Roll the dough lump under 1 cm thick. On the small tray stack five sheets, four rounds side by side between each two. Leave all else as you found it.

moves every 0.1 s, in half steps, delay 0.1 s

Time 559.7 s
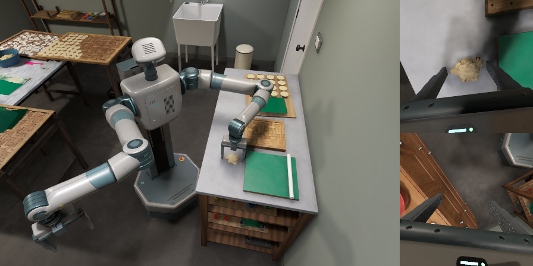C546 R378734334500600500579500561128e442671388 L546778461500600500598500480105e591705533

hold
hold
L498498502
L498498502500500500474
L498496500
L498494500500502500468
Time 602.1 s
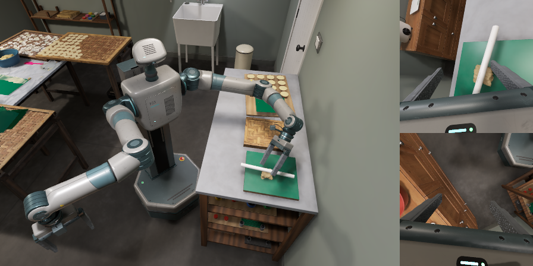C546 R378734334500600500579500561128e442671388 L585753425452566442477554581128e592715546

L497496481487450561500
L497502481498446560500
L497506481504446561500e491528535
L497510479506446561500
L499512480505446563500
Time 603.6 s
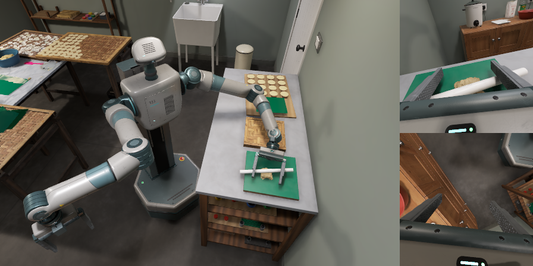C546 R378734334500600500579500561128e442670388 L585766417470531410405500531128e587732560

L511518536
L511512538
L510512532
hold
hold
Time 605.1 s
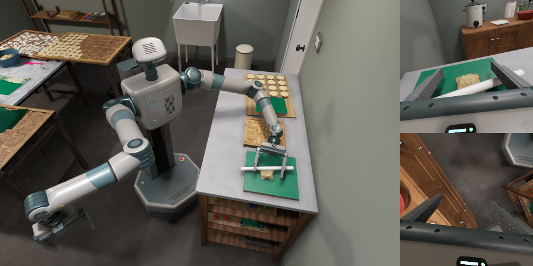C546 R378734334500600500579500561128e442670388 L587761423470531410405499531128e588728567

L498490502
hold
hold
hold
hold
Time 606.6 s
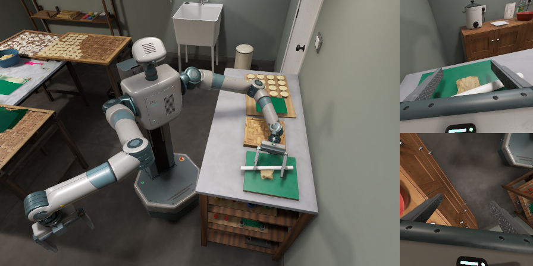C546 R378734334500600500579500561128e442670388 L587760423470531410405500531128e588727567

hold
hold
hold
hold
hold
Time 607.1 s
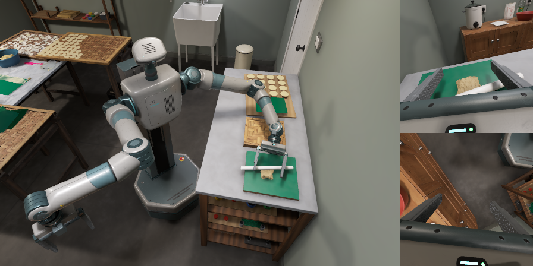C546 R378734334500600500579500561128e442670388 L587760423470531410405500531128e588727567

hold
hold
hold
hold
hold
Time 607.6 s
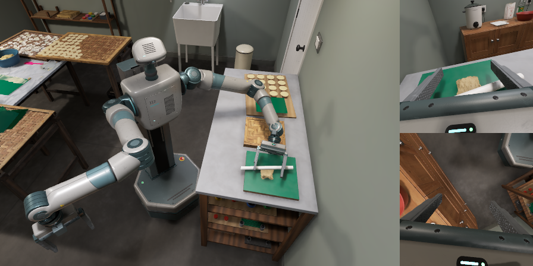C546 R378734334500600500579500561128e442670388 L587760423470531410405500531128e588727567

hold
hold
hold
hold
hold
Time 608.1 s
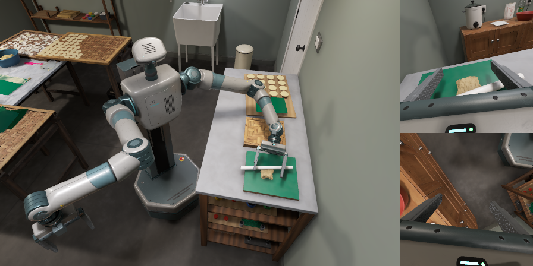C546 R378734334500600500579500561128e442670388 L587760423470531410405500531128e588727567

hold
hold
hold
hold
hold
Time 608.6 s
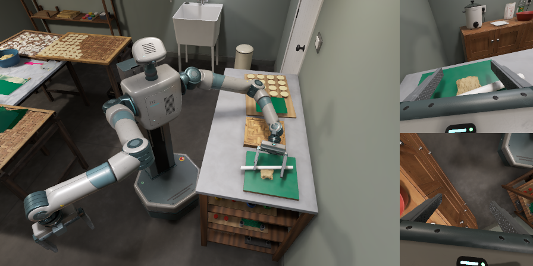C546 R378734334500600500579500561128e442670388 L587760423470531410405500531128e588727567

hold
hold
hold
hold
hold
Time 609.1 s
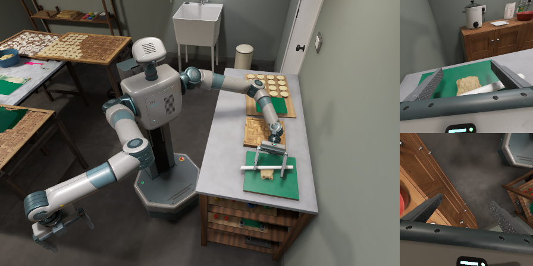C546 R378734334500600500579500561128e442670388 L587760423470531410405500531128e588727567

hold
hold
hold
hold
hold
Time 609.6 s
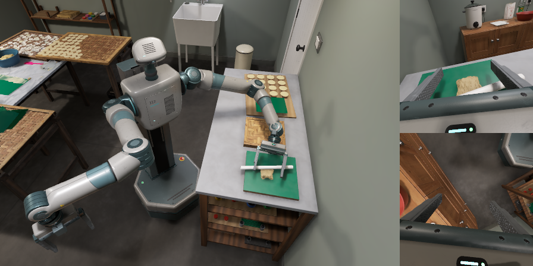C546 R378734334500600500579500561128e442670388 L587760423470531410405500531128e588727567

hold
hold
hold
hold
hold
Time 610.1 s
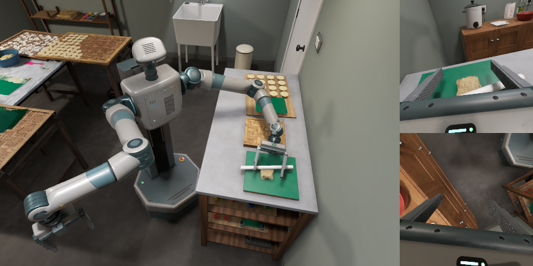C546 R378734334500600500579500561128e442670388 L587760423470531410405500531128e588727567

hold
hold
hold
hold
hold
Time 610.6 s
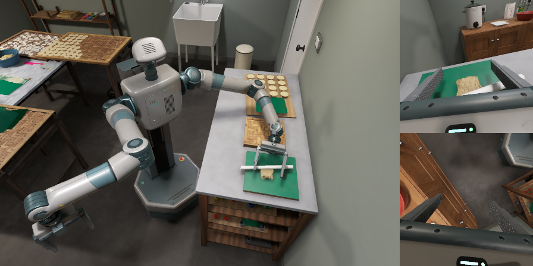C546 R378734334500600500579500561128e442670388 L587760423470531410405500531128e588727567

hold
hold
hold
hold
hold
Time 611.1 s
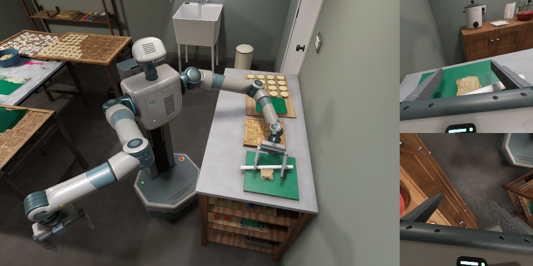C546 R378734334500600500579500561128e442670388 L587760423470531410405500531128e588727567

hold
hold
hold
hold
hold
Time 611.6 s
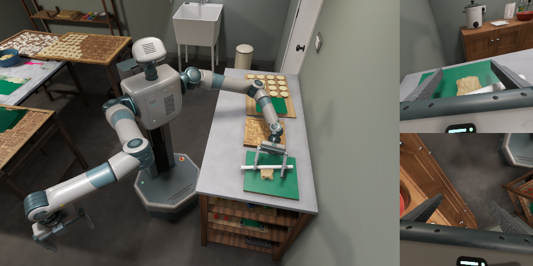C546 R378734334500600500579500561128e442670388 L587760423470531410405500531128e588727567

hold
hold
hold
hold
hold
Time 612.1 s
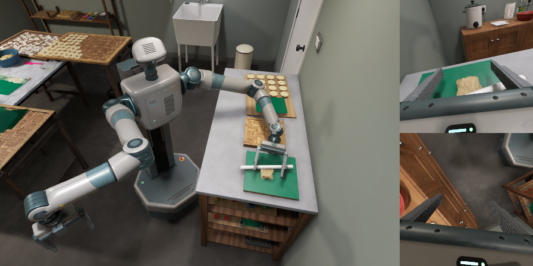C546 R378734334500600500579500561128e442670388 L587760423470531410405500531128e588727567

hold
hold
hold
hold
hold
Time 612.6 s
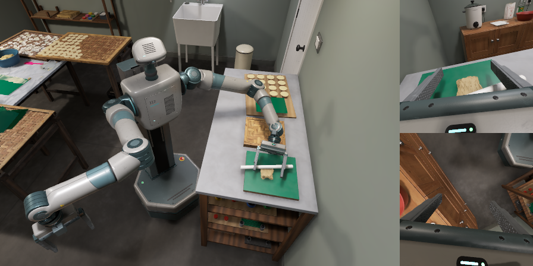C546 R378734334500600500579500561128e442670388 L587760423470531410405500531128e588727567

hold
hold
hold
hold
hold
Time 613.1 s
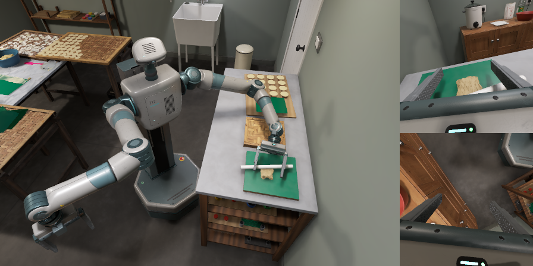C546 R378734334500600500579500561128e442670388 L587760423470531410405500531128e588727567

hold
hold
hold
hold
hold
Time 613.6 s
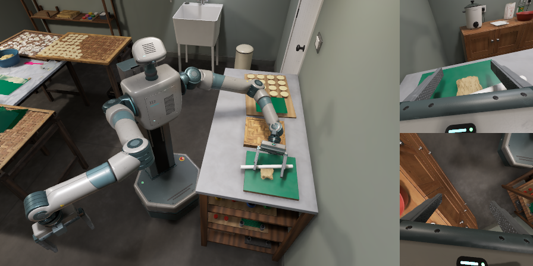C546 R378734334500600500579500561128e442670388 L587760423470531410405500531128e588727567

hold
hold
hold
hold
hold
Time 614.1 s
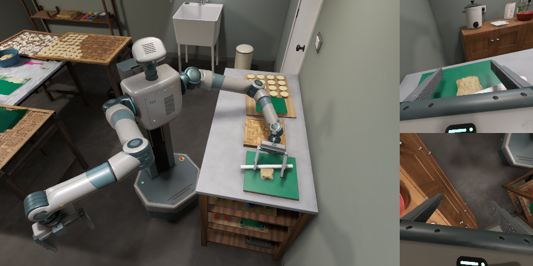C546 R378734334500600500579500561128e442670388 L587760423470531410405500531128e588727567

hold
hold
hold
hold
hold
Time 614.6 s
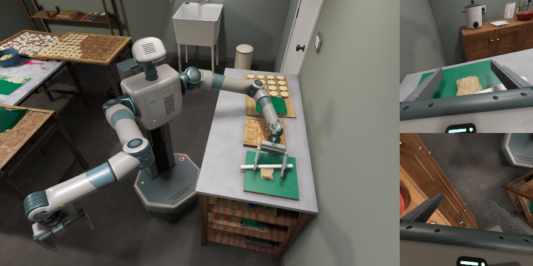C546 R378734334500600500579500561128e442670388 L587760423470531410405500531128e588727567

hold
hold
hold
hold
hold
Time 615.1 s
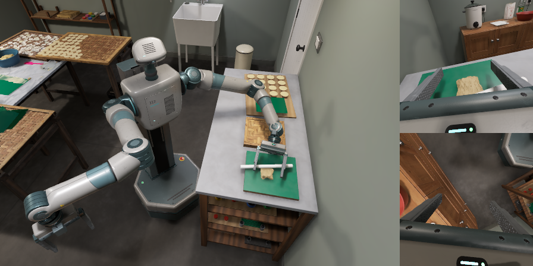C546 R378734334500600500579500561128e442670388 L587760423470531410405500531128e588727567

hold
hold
hold
hold
hold
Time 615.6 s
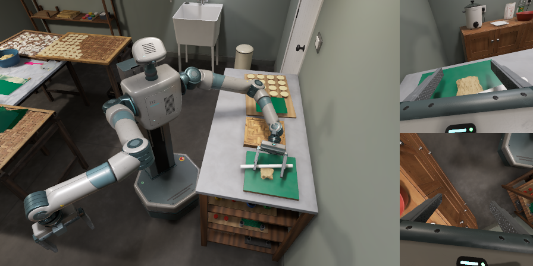C546 R378734334500600500579500561128e442670388 L587760423470531410405500531128e588727567

hold
hold
hold
hold
hold
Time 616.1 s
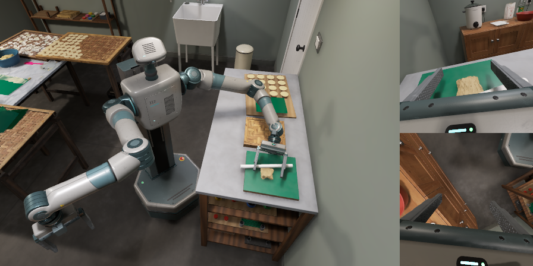C546 R378734334500600500579500561128e442670388 L587760423470531410405500531128e588727567

hold
hold
hold
hold
hold
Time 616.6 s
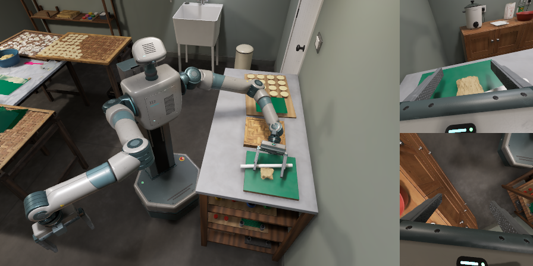C546 R378734334500600500579500561128e442670388 L587760423470531410405500531128e588727567

hold
hold
hold
hold
hold
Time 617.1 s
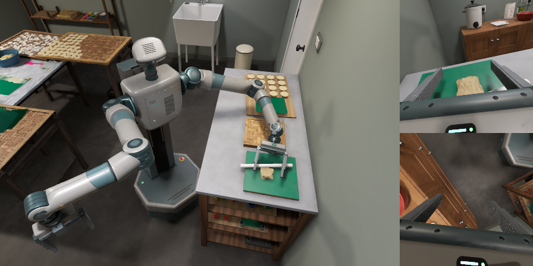C546 R378734334500600500579500561128e442670388 L587760423470531410405500531128e588727567

hold
hold
hold
hold
hold
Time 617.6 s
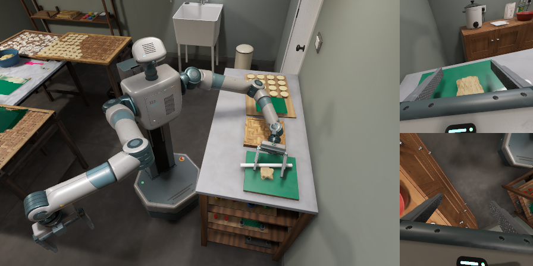C546 R378734334500600500579500561128e442670388 L587760423470531410405500531128e588727567

hold
hold
hold
hold
hold
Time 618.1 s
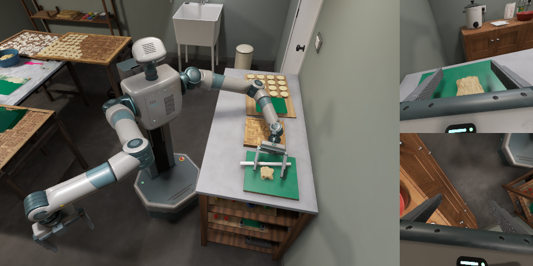C546 R378734334500600500579500561128e442670388 L587760423470531410405500531128e588727567

hold
hold
L498496502500500498500
L499492506501504496500
L500486512499508490500
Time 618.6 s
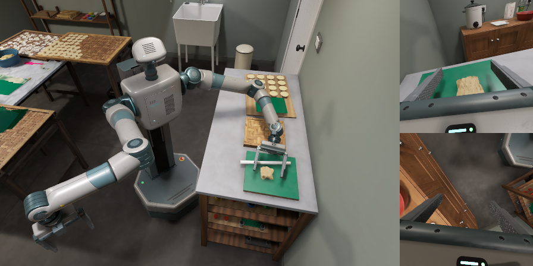C546 R378734334500600500579500561128e442670388 L587760424470531410405500532128e588727567

L499482518497522475500
L499484524496536459500
L498484526493548447500
L500486528494552441500
L500486530492554438500
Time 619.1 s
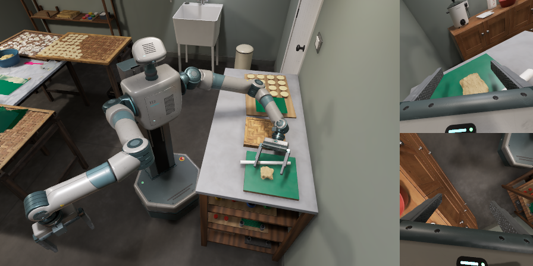C546 R378734334500600500579500561128e442670388 L587758427460537416417523550128e588726566

L500488532494554439500
L500492530494554439500
L502496527498554441484
L503502525512546443500e513456449
L505506521528536445468
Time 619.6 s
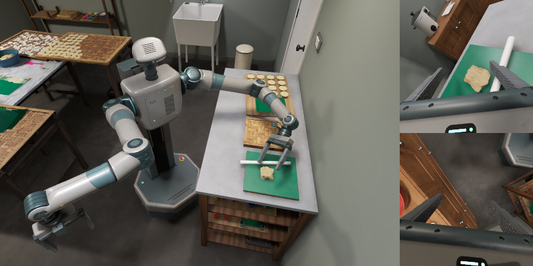C546 R378734334500600500579500561128e442670388 L588756434450557435463554576112e590721557

L507510521544526444500
L509512521554520445479
L511510522558516444500
L515510522558514444481
L515508520558514444500
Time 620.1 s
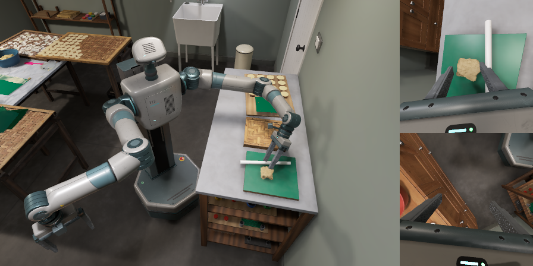C546 R378734334500600500579500561128e442670388 L590759438471590468495531595051e592707543

L515506520556512445492e489442393
L512502516547510456500e486454411
L509498511533508466500e487464432
L505498507519506480500
L501498504
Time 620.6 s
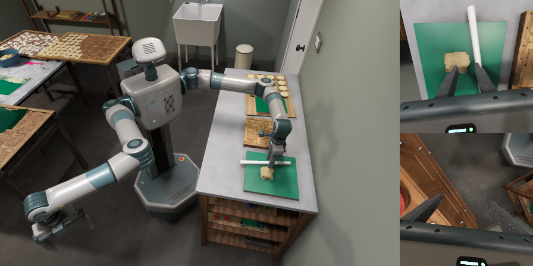C546 R378734333500600500579500561128e442670388 L593760441499600499507501600043e590698527

hold
hold
hold
L494506515500498500500
L490516529500496500500
L487532547500494500500
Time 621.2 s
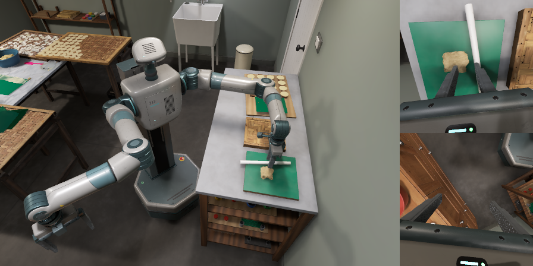C546 R378734334500600500579500561128e442670388 L593761441500600500507500600043e590697527

L487546553500494502500
L490554543500494502500
L493550523
L495534509
hold
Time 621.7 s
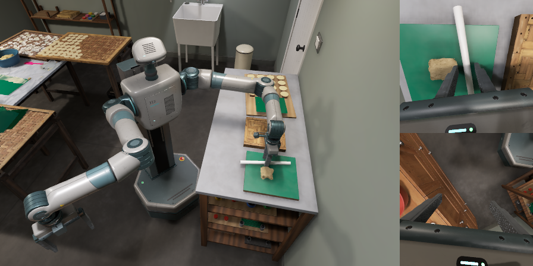C546 R378734334500600500579500561128e442670388 L591770449500600500504500600043e592702535

L498504502
L498500502500500500460
L500500502500500500460
L500500502500500500461
hold
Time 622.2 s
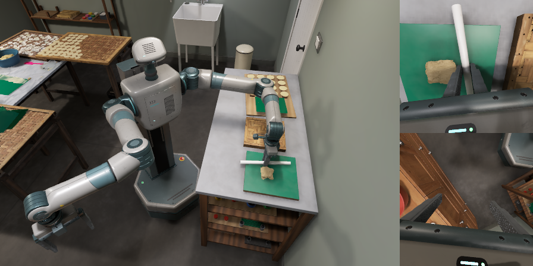C546 R378734334500600500579500561128e442670388 L591772450500600500503500600019e592703535

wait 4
L498488500
L498474500
L497456492500504500500
L499448482500510500500
L498458459500520500500
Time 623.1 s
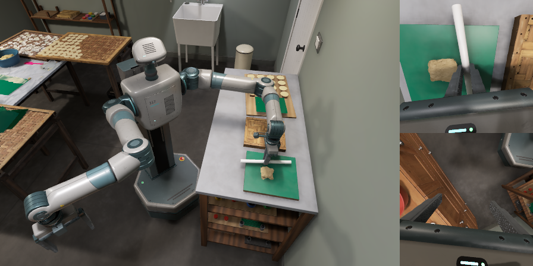C546 R378734334500600500579500561128e442670388 L591767448500600500505500600019e591701534

L498476439500530498500
L498492427500536498500
L498498425500536498500e479492420
L498504441500528500500
L499510464498518500500
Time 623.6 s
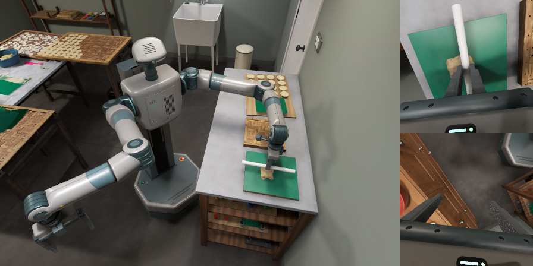C546 R378734333500600500579500561128e442670388 L591764435500600501527499596019e588699520

hold
L501506496
hold
hold
hold
hold
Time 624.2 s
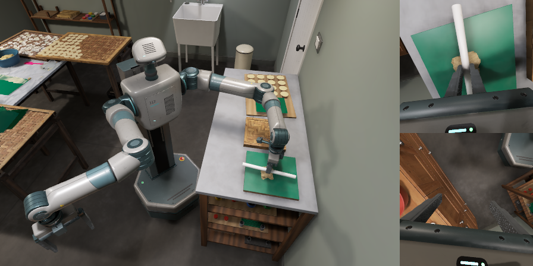C546 R378734334500600500579500561128e442670388 L591766432500600500531500595019e588700518

L498506502
L498512502
L498518502
L500520502
hold
L498512502500500500515
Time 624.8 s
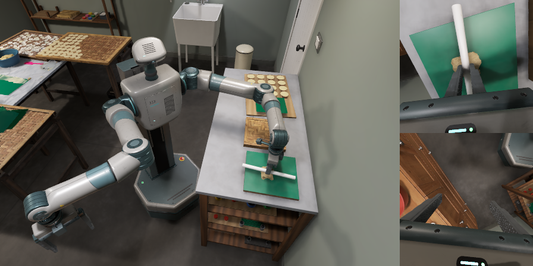C546 R378734334500600500579500561128e442670388 L591768432500600500531500595019e588701518

hold
hold
hold
hold
hold
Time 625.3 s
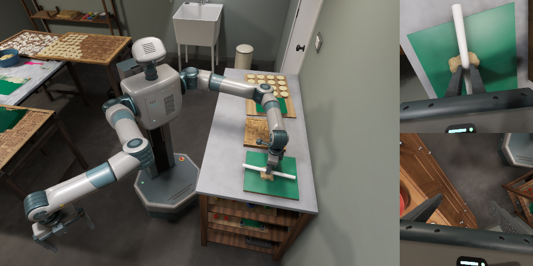C546 R378734334500600500579500561128e442670388 L591769432500600500531500595033e587702518

hold
hold
L498486502
L498470502500500502509
L496450499495498507500
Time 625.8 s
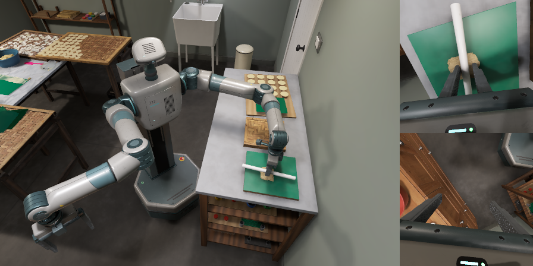C546 R378734334500600500579500561128e442670388 L591769432500600500531500595033e588702518

L494440499488492514520
L490448497476484529500
L489464492464476543521
L487480490456472552500
L488484488454470556520e513554579
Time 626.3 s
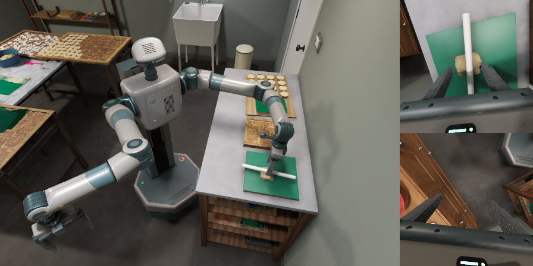C546 R378734334500600500579500561128e442670388 L589759431487598488523515596083e589701524

L488486488454470556500e509560582
L488484486454470556521e503564581
L489486488452470556500e499572581
L491484489454468556504e493574578
L497488492466462556500e491564567
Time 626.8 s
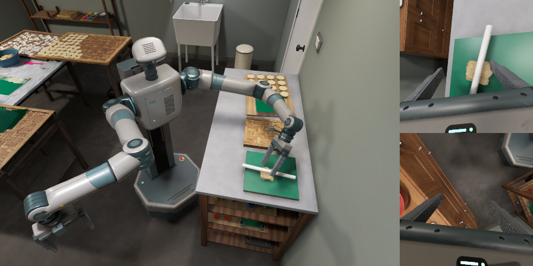C546 R378734334500600500579500561128e442670388 L587757428455573449486551585128e591716546

L499490494480456556500
L501492496492452557500
L501496496500450559500
L502500498504448559500
L504502499506448557500
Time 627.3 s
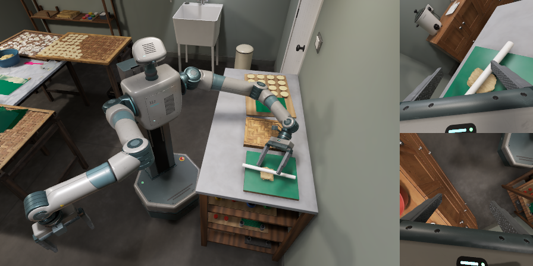C546 R378734334500600500579500561128e442670388 L587755427452547426440544567128e589724558

L504502499506448557500
L504504499504448557500
L504510501505452553500
L504516503504460547500
L504526503502474531500
